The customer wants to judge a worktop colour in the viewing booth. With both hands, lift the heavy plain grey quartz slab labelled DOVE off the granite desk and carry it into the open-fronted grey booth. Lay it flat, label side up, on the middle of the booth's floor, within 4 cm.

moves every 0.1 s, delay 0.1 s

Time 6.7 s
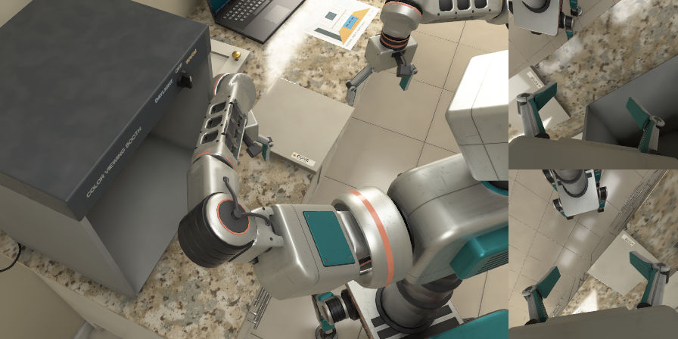C555 R579720462500600500405500467144e660669477 L488739420500600500406500466144e484661336

hold
Re502494497
Re504485491
Re506476485
Re506472481
Re505472479
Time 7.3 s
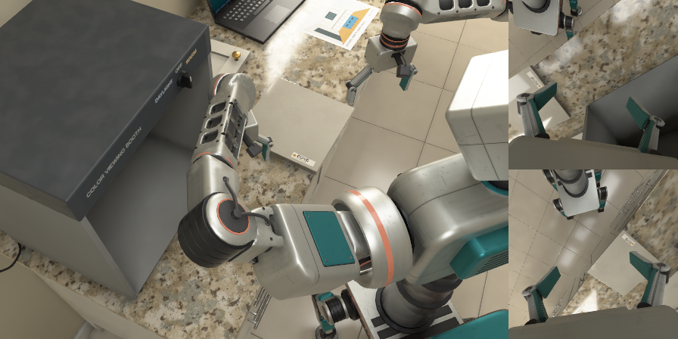C555 R579720462500600500406500467144e662663473 L488739420500600500406500466144e484661336

R498501502500502501460e504475479 L501499498501502500460
R490504510501509504460e501486488 L506493489506508502460
R482508519503516507460 L511487480511515503465e503521452
R474512526504523509500 L511483476516520504500e509526437
R471514529504526511460 L508483477518523503500e516527436
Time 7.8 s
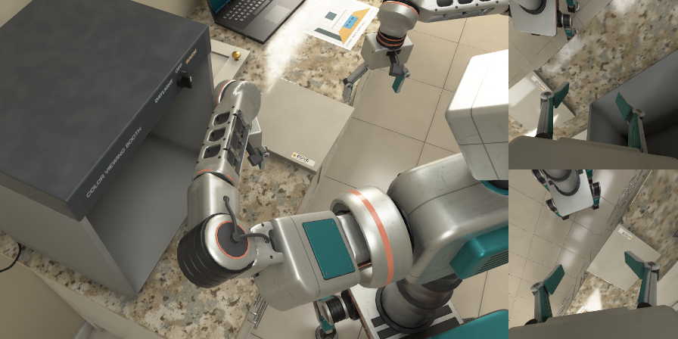C555 R575722466496600502402496478116e662657468 L490736416498600509403500477104e484665329

R468515533504528512460 L504485481519525503500e521529437
R466516536503530514500 L502486483520527504500e525531439
R464518537502532516500 L502488485521529505500e528533443
R462518539501533518500 L502491490522531505500e525537450
R461520540500534519500 L503495496523532505500e516548460
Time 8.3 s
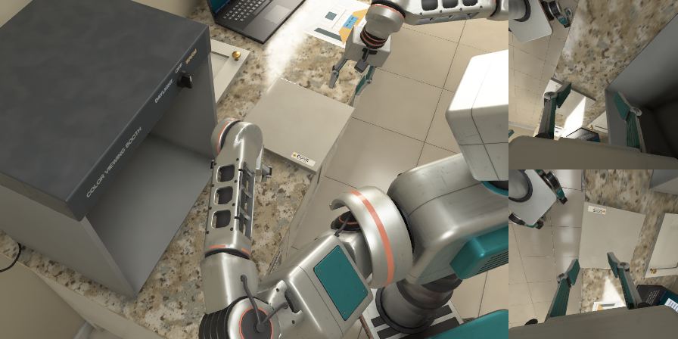C555 R561729480480597511405478521064e658663472 L492730408502592538401496515096e493678301

R459521542498535520500 L503500505523533506500
R458522541497535521500 L505505513524534507500e495558483
R458522542495534522500 L508509521523535509500
R459523542494533523500 L513512529522535511500
R459525542493533524500 L519513537520535513500
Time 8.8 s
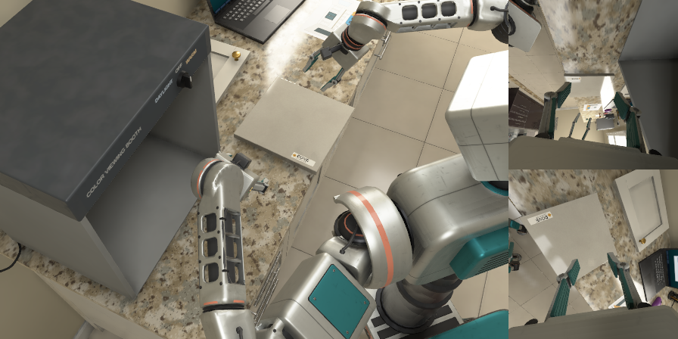C555 R543738497462590522437457565064e653673477 L494731412520575563421474556096e495700289

R458526541492532525500 L524515543518535515500
R458527540490531526500 L528514547516534518500
R459527539489530527500 L531515551514534521500
R460529538488529528500 L534518556513532524500
R460531537487528528500 L534526559512530526500
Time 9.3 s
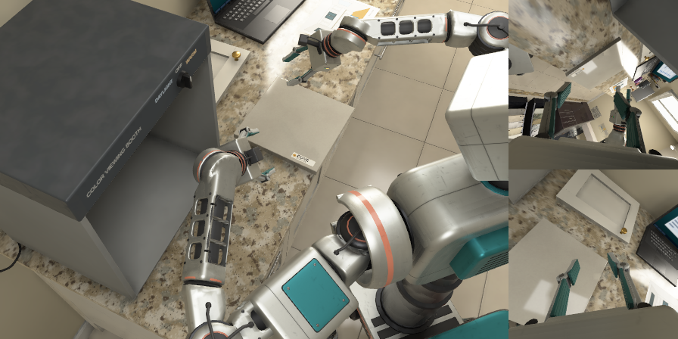C555 R526749515444577532490455589064e646689481 L505737431536566565467443576096e480713303

R461534535485526529500 L532538559512527526500
R463536533485525529500 L529548556512525525500
R467538527485522528500 L525552550512523522500
R472538520486520526500 L521550544510520520500
R480534512488515522500 L515541536507515516500
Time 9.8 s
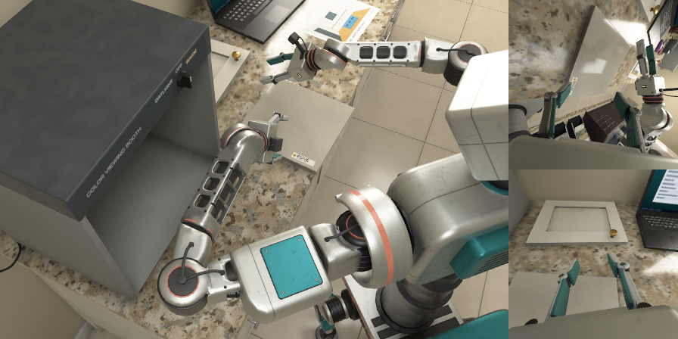C555 R510764529430559540537482591064e637711480 L518755455538569562521429567096e465716333

R487528506491511517500 L512530529505511512500
R493518503495506510500 L506517518503506507500
R497508500498503505500
R499502500
hold
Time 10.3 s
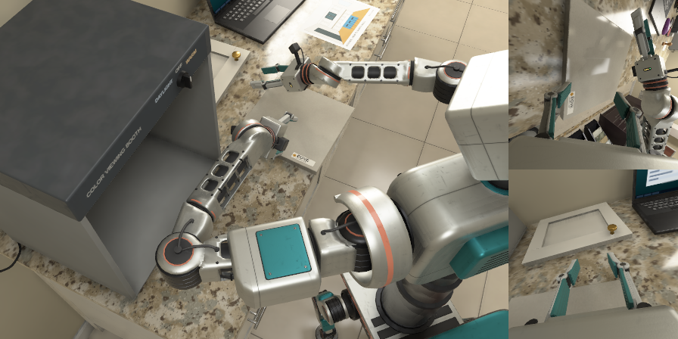C555 R506773531425550544551500586064e634725477 L522765464536571561539429559096e462720348

hold
L500500500
hold
R500507500 L500508499
R499521499 L500522499
R499531498 L500531499
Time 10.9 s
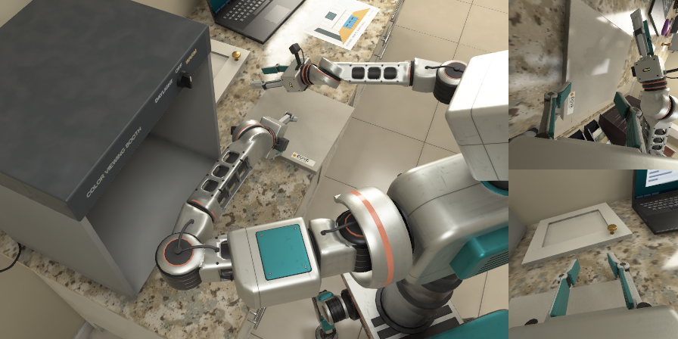C555 R506773531425550544551500586064e634726477 L522765464536570561539429559096e462720348

R499530498 L500529500
R502519498 L501519502
R506509496 L503509505
R510503498 L506503508500499501500
R513501503500499500500 L512501511e499501519
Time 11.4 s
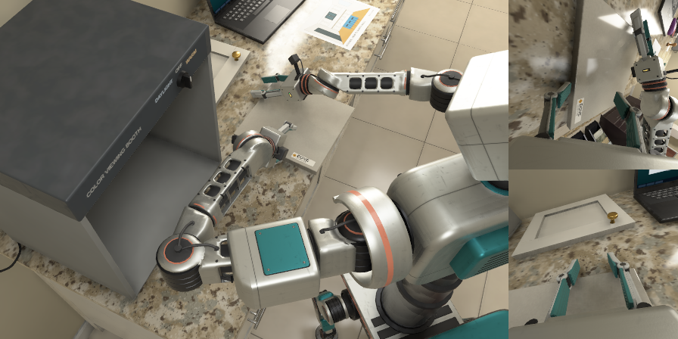C555 R506783530425550544551500586064e634732476 L522775465536570561539429559096e462722349

R519501511499498500500 L520500515500498500500
R527502518499497500500 L532499522500498499500
R534503525499496500500 L542500530501497499500
R539502529500496499500e535492522 L549499535501497499500
R541502530500496499500e535490521 L551499537502497499500
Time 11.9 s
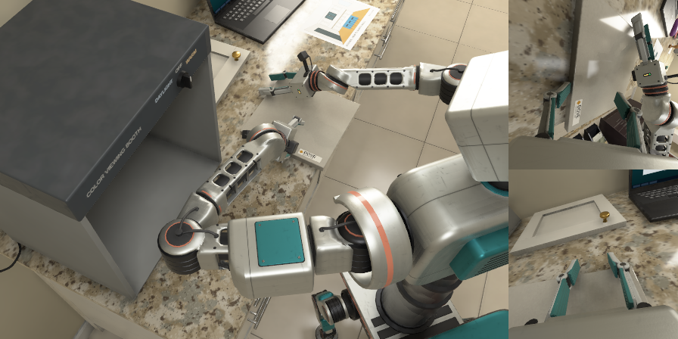C555 R514783534424550542549501587064e642731482 L530776470533572561538431562098e462724361

R542503530500496499500e535489519 L553499538502497498500
R543503531500495500500e534489517 L553499538502497498500
R543503531500495500500 L554499539502496498500
R541503530500495500500 L551499538503496498500
R539503528500496499500 L548499536503497498500
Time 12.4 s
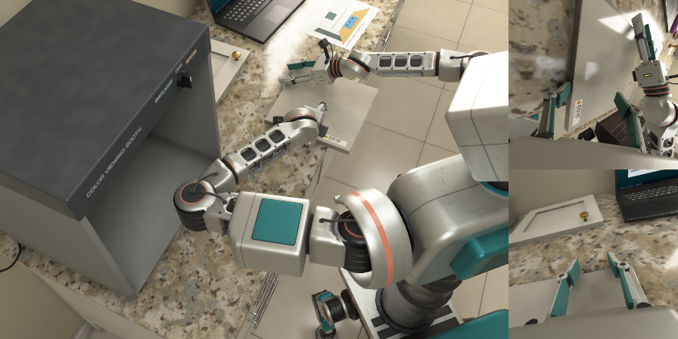C555 R531782547422550537543501590064e657727490 L551776484529573562534431564098e468729389

R534503524500497499500 L541499531503498498500
R527503519500497499500 L533499526502498499500
R519504513 L523499519
hold
L506499507
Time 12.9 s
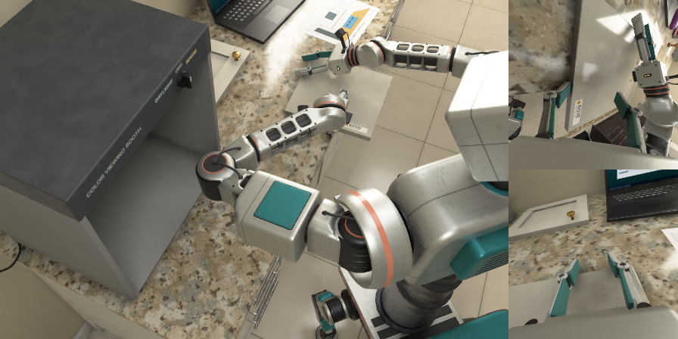C555 R544782556420550533539501592064e667730493 L566776495526573564531431566098e478731408

hold
hold
R508489501498497502540 L500496498506503501500
R517474501495494504540 L499492490510506503500
R536463499492490507540 L501488484514509506500
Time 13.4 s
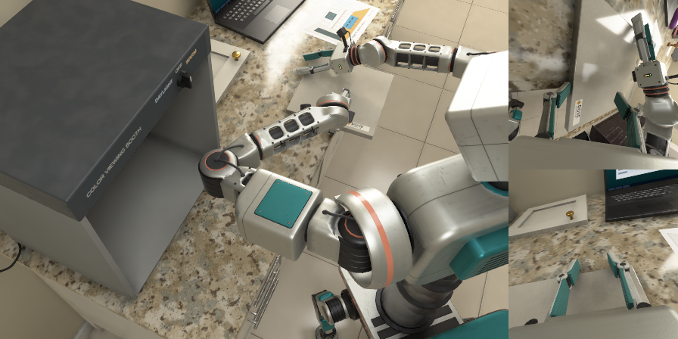C555 R545782557420550532538501593064e668731493 L567775496526572564532431565098e479732409

R552460494490488509539 L505487480515511509500
R566469490488486510500 L509490480516511511500
R573476490488485510500 L513494482516511511500
R577485488488485510500 L515498483516510512500
R577490486488485510500 L516502483516510512500
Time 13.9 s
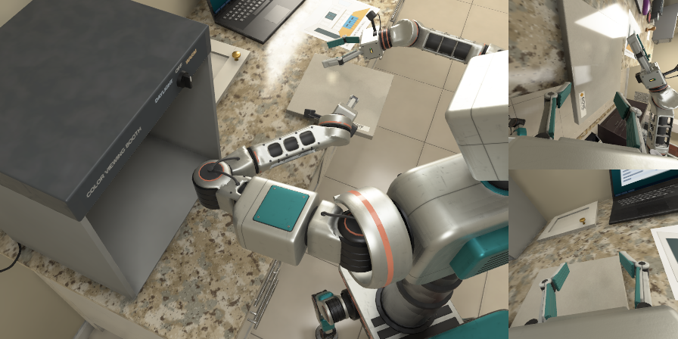C555 R566769555411544513522518596110e691735495 L570771488528560575549424543096e475735402

R577497485487484510500 L517506483516509512500
R577503485487484510500 L517510484516509512500
R575510483487484509500 L514514485516508513500
R572518481488484509500 L512516487515507513500e506523495
R562528480488485508500 L509518489515506513500
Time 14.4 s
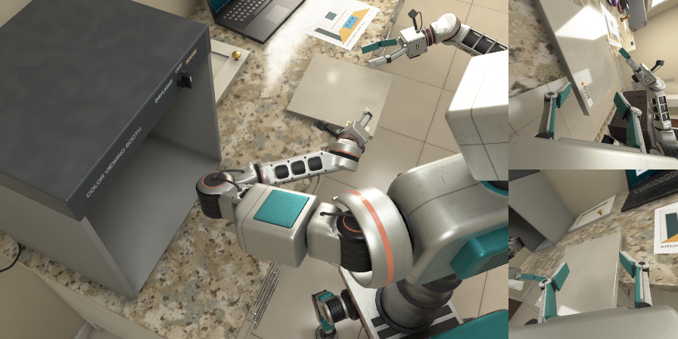C555 R599768549406531486499536593111e711742490 L576774481529547583567428517096e477744401

R549535481489486507500 L507518492513506511500
R531537484491489505500 L504517494511505510500
R515532488493491504500 L502513496508503507500
R505521492 L501507498505502504500
R501510496
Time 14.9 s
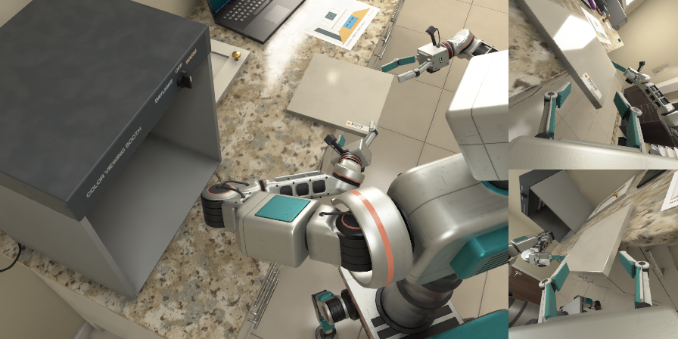C555 R618781541408519466479548585111e710749488 L579781478529536589579438499096e479752398

L500501500
R500501499500499500500
hold
hold
hold
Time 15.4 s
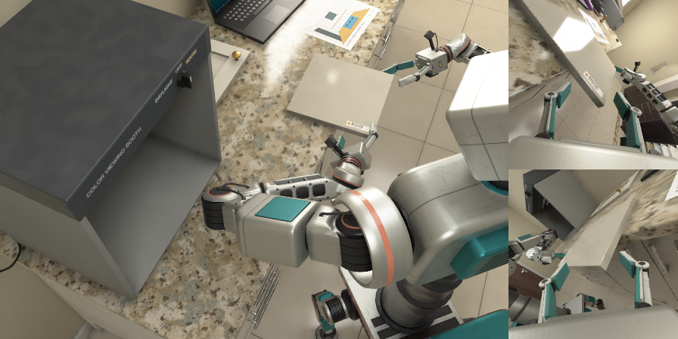C555 R618784540409517463476549584111e707750488 L579782478529534589580439497096e479753397

R492504497 L502505508
R483508493 L504511516
R477510490 L507513523
R477507491 L507512523
R481504492 L507508519
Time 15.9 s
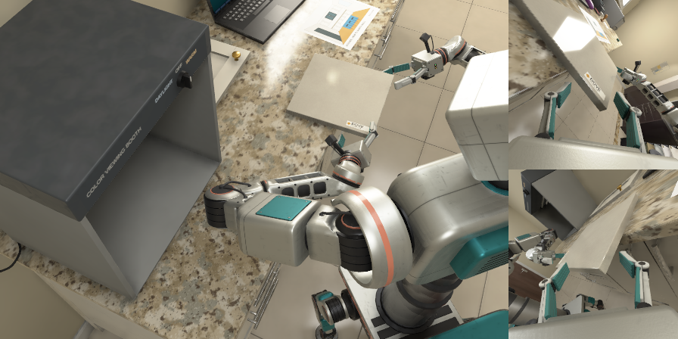C555 R614786539409517463476549584111e705751488 L581784482529534589580439497096e481754399

R485502494500500500486 L504505514500499500485
R491501499 L500502507
R497500504500500500470 L496501502500500500469
R500499507 L494500499
R500498507 L493499498
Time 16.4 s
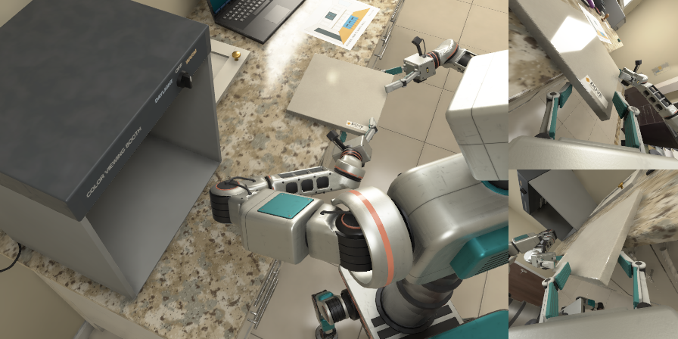C555 R608787537409517463475549583093e703752488 L582787487529534589579439498081e483755402

R499494505503501502500 L494496500501500504500
R499490504506501504500 L496492500502499508500
R500484503507501507500 L496486500503499511500e502490512
R500476503509501508500 L497478500504500513500
R502466502510501509500 L499469499505500515500
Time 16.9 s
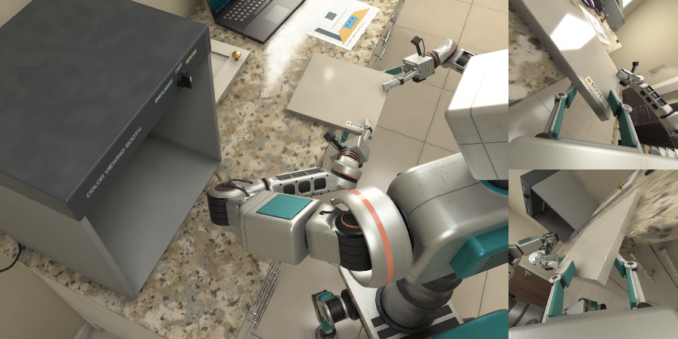C555 R608787538409514462474552582084e701753488 L581786487530533589578437497070e482755401

R502459501512500509500 L500462498506500517500
R502456501 L500463497504501517500
R501461501 L499464497
R502470502 L499474498502501512500
L499484497
